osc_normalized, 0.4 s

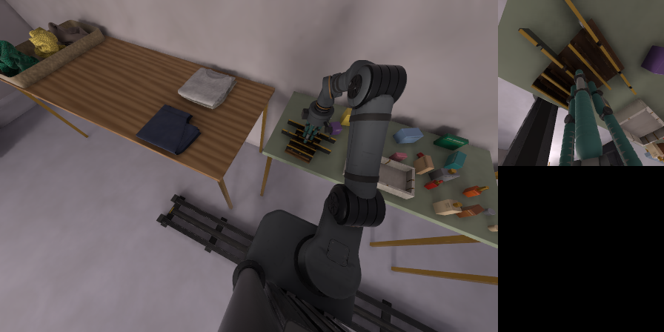R 604 149 58, 0 -1 -100, 99 -11 0, 30. Base. Camera -2 196 753, 42 20 -89, 43 -90 0

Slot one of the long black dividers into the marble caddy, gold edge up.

[0.000, 0.002, -0.109, 0.000, 0.000, 0.000, 0.54, 0.000, 0.000, 0.000]
